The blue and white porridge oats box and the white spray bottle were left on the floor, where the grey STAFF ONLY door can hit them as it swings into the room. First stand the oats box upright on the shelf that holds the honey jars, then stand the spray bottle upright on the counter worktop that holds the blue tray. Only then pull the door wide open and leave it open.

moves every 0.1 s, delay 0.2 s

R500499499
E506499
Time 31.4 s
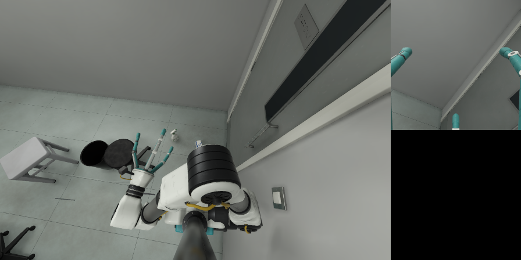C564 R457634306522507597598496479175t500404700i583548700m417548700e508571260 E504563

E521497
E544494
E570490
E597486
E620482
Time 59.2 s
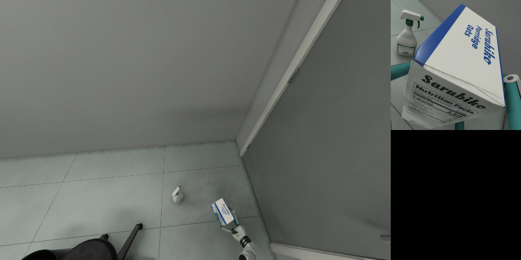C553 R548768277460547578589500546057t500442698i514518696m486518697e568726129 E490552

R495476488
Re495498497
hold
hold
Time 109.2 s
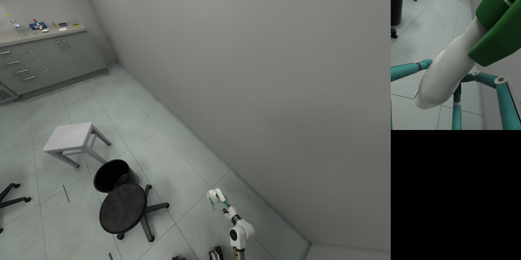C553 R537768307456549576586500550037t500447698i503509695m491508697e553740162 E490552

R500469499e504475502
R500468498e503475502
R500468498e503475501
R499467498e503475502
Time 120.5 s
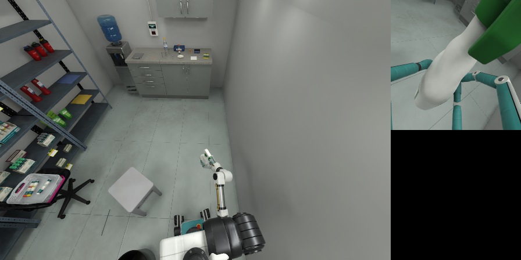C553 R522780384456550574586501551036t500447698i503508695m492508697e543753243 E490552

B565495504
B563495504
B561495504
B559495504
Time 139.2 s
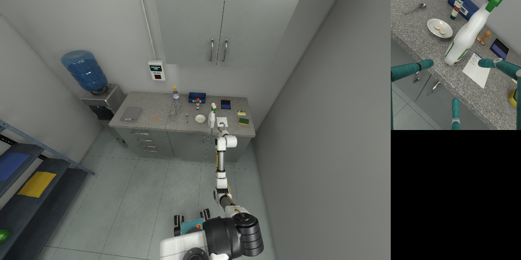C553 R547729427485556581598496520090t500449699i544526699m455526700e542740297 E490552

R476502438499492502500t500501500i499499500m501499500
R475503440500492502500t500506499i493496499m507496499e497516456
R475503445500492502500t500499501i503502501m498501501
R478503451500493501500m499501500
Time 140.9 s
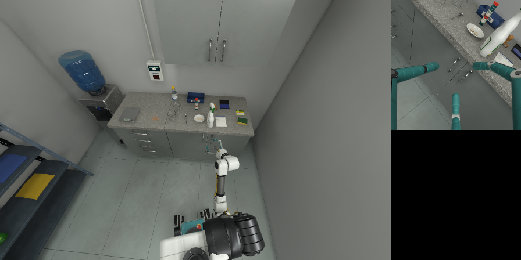C553 R533731389471556578594499535072t500458700i537521700m463521699e539751266 E490552

B493494459
B492494453
B491493447
B489492441
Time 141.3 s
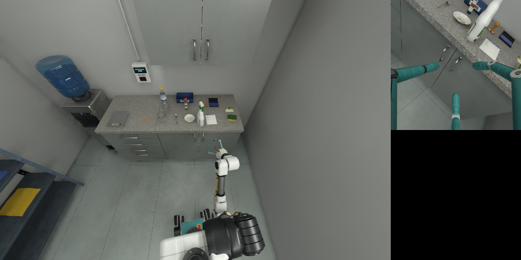C553 R533731389471556578594500535072t500458700i537521700m463521699e540751265 E490552

B488492436
B488491431
B488491427
B487490424
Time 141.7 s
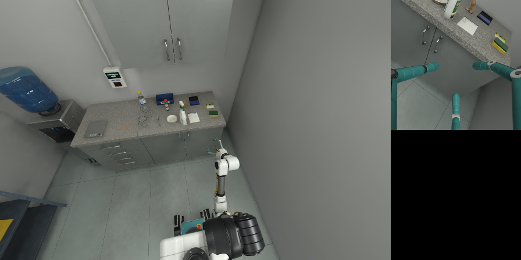C553 R533731389471555578594500535072t500458700i537521700m463521699e538751266 E490552

B486490421
B485489419
B485489417
B485489416
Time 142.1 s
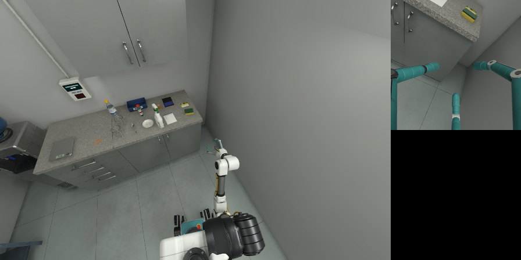C553 R533731389471555578593500535072t500458700i537521700m463521699e540751264 E490552

B485490415
B485490415
B485489416
B485489418
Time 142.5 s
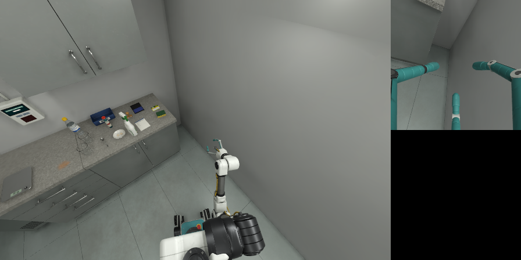C553 R532731389471555578593500536072t500458700i537521700m463521699e539751264 E490552

B485490420
B486490422
B487490425
B488491429
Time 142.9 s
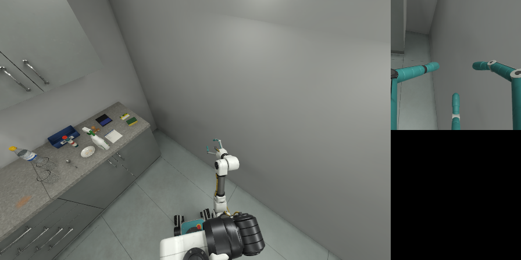C553 R532731389471555578593500536072t500458700i537521700m463521699e538751266 E490552

B488492434
B489492439
B490492444
B491493449
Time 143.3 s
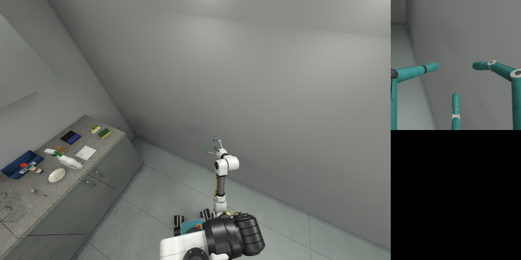C553 R532731389471555578593500536072t500458700i537521700m463521699e539751265 E490552

B492494455
B494495462
B495496469
B496497475
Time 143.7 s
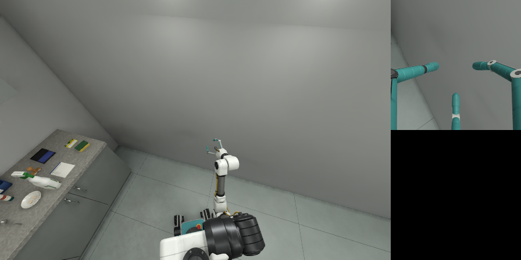C553 R532731389471555578593500536072t500458700i537521700m463521699e538751266 E490552

B497498482
B498499490
B500499495
B502495490
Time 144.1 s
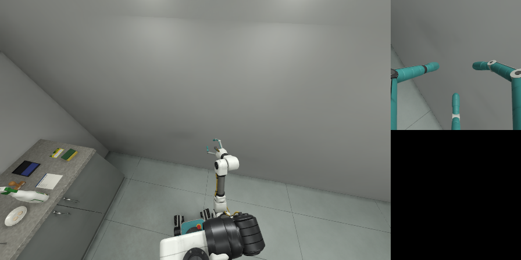C553 R532731389471555578593500535072t500458700i537521700m463521699e538751266 E490552

B505489477
B508482462
B511476449
B512471439
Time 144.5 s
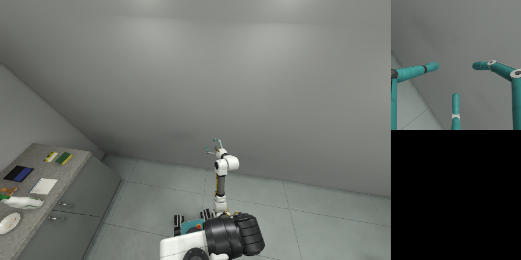C553 R534731390471556578594499535072t500458700i537521700m463521699e541751267 E490552

B513469432
B514467428
B515467427
B514469429
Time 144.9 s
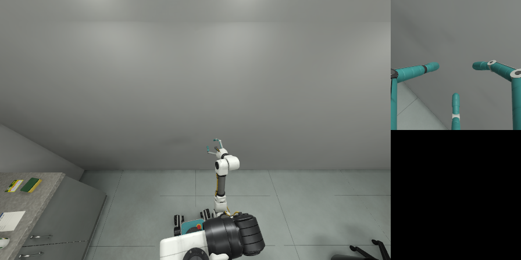C553 R534731390471556578594499535072t500458700i537521700m463521699e542751267 E490552

B512472436
B510475445
B509480457
B506487470
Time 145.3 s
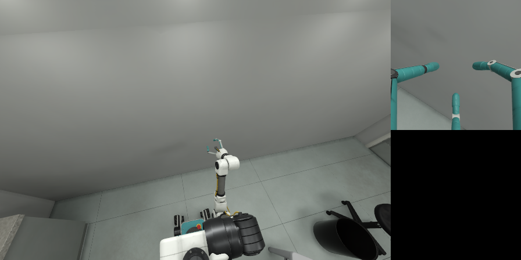C553 R533731389471555578593500536072t500458700i537521700m463521699e539751266 E490552

B503494485
B502497495
B506496495
B511491490
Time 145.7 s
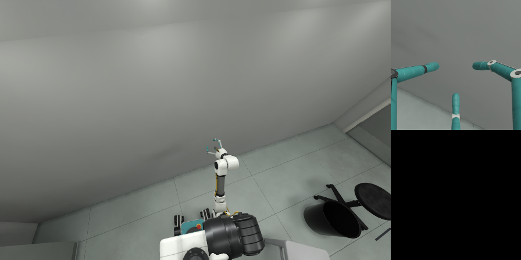C553 R531731389471555578593500536072t500458700i537521700m463521699e536751266 E490552

B517486485
B522482480
B527478475
B531474470
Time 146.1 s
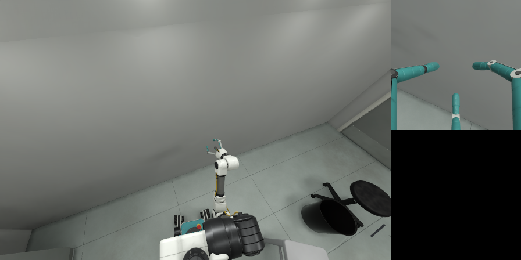C552 R534731390471555578594499535072t500458700i537521700m463521699e540751267 E490552

B536471465
B540468462
B543465459
B546462455
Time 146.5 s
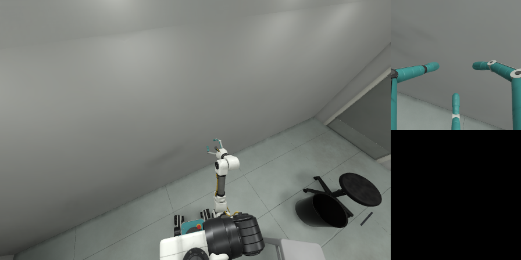C552 R534731390471555578594499535072t500458700i537521700m463521699e540751267 E490552

B549459452
B552456450
B553455448
B555454447
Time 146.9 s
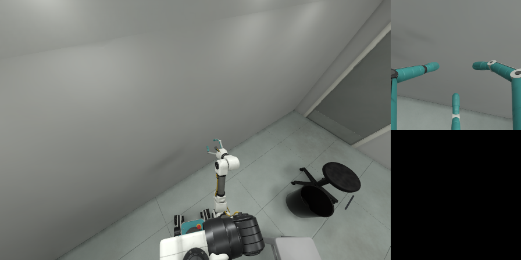C553 R534731390471555578594499535072t500458700i537521700m463521699e543751270 E490552

B556453446
B556452446
B555453446
B555453446
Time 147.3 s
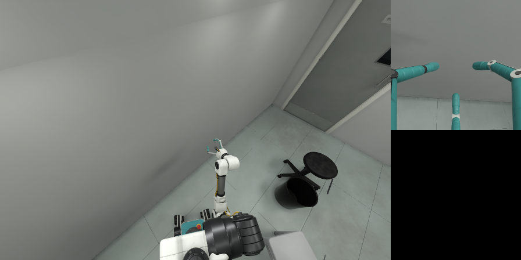C553 R534731389471556578594499535072t500458700i537521700m463521699e543751269 E490552

B554454447
B552456449
B550458451
B548460453
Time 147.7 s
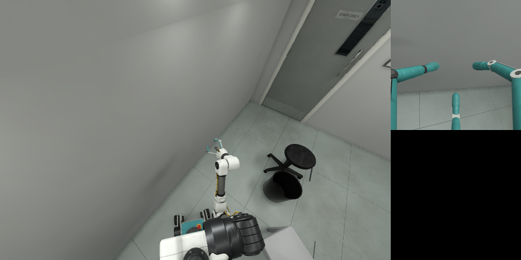C553 R533731389471556578593500535072t500458700i537521700m463521699e542751269 E490552

B545462456
B542465460
B538469464
B534472468
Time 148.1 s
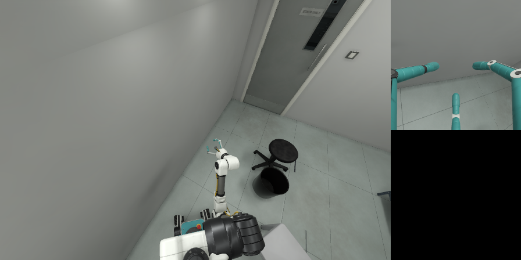C553 R533731389471556578593500535072t500458700i537521700m463521699e540751268 E490552

B530476472
B525480476
B520484481
B514488486
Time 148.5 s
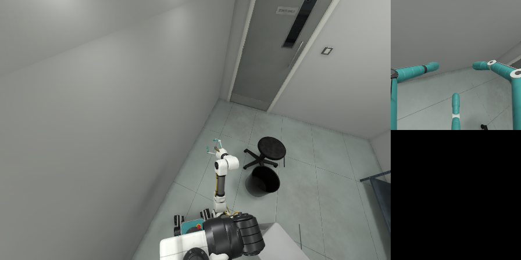C553 R532731389471556578594500535072t500458700i537521700m463521699e538751267 E490552

B509493491
hold
hold
hold
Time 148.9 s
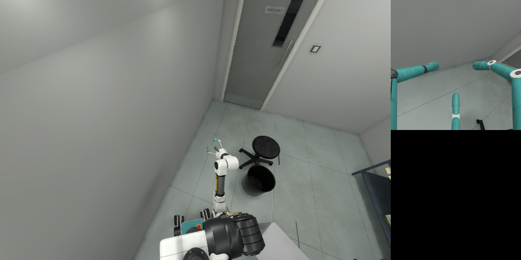C553 R531731389471556578593500535072t500458700i537521700m463521699e537751266 E490552

hold
hold
hold
hold
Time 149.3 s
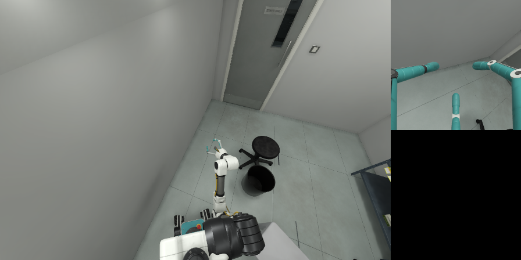C553 R532731389471556578594499535072t500458700i537521700m463521699e538751266 E490552

hold
hold
hold
B503499500
B506498499
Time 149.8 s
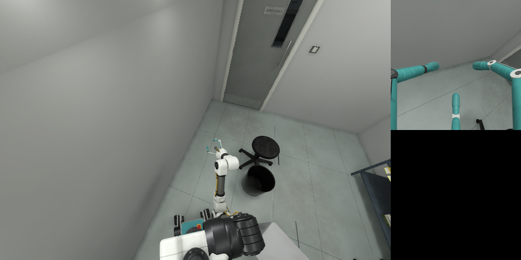C553 R533731389471555578594499535072t500458700i537521700m463521699e538751266 E490552

B509497499
B513496499
B516495498
B519494497
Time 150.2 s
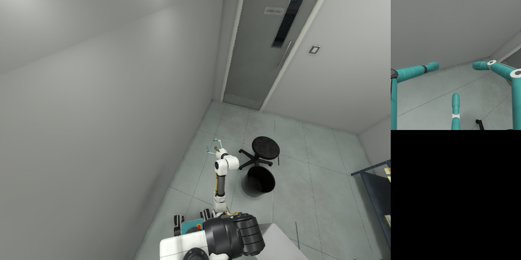C552 R533731390471555578594499535072t500458700i537521700m463521699e539751267 E490552

B522492497
B526491497
B529490497
B532490497
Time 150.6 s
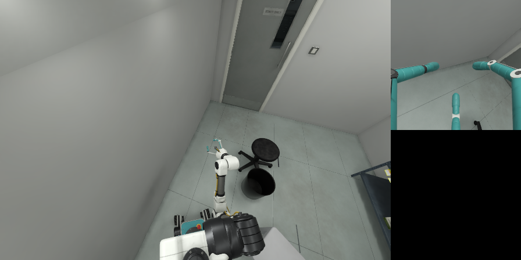C553 R533731390471555578594499535072t500458700i537521700m463521699e539751266 E490552

B535489497
B537487496
B540486495
B543485495
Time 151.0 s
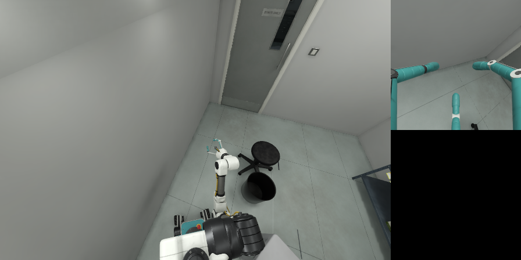C553 R533731390471555578594499535072t500458700i537521700m463521699e538751265 E490552

B546485495
B548484495
B551483494
B553482494
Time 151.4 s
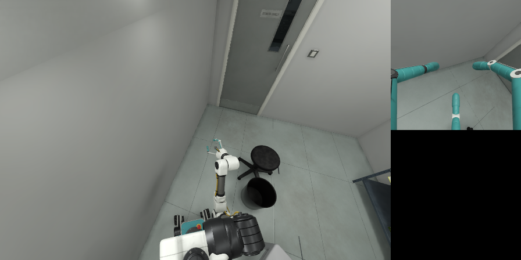C553 R533731390471555578594500535072t500458700i537521700m463521699e539751267 E490552

B555481494
B557480494
B560480493
B562479493
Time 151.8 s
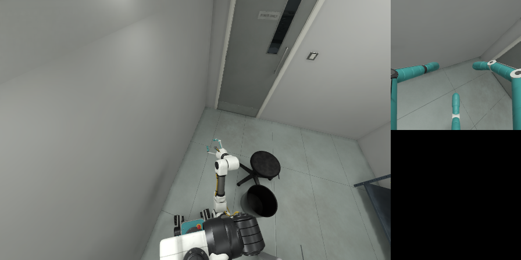C553 R533731390471555578594499535072t500458700i537521700m463521699e538751264 E490552

B563479493
B564478493
B566478492
B568477492
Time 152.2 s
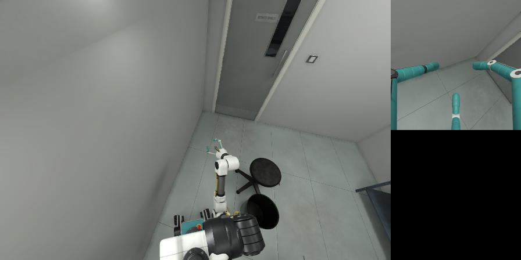C553 R533731389471556578594500535072t500458700i537521700m463521699e538751263 E490552

B569476492
B569476493
B570476492
B571476492
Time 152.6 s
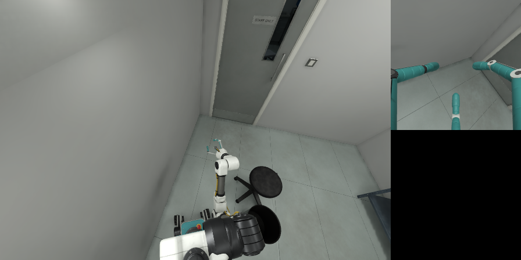C553 R533731389471556578594500535072t500458700i537521700m463521699e539751266 E490552

B572476492
B573475492
B573475492
B573475492
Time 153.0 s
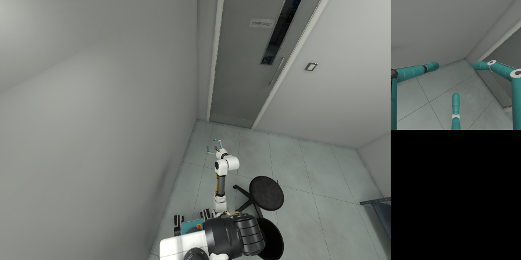C553 R533731389471556578594499535072t500458700i537521700m463521699e539751267 E490552

B573475492
B573475492
B572475492
B572476492
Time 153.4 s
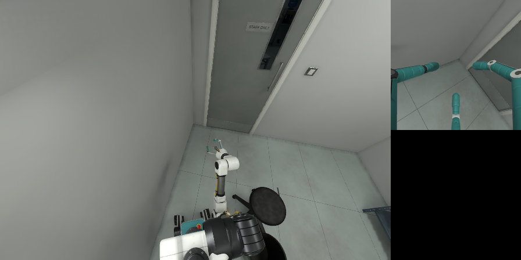C553 R533731389471556578594500535072t500458700i537521700m463521699e538751262 E490552

B571476492
B571476492
B570476492
B569476492
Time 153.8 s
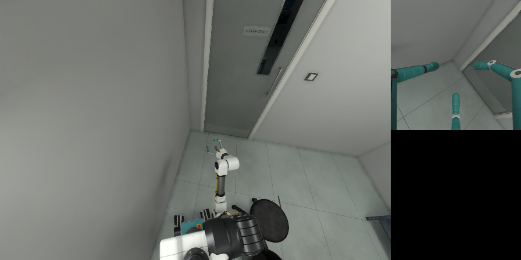C553 R533731389471556578594499535072t500458700i537521700m463521699e539751266 E490552

B567477492
B566478492
B565478493
B563478493
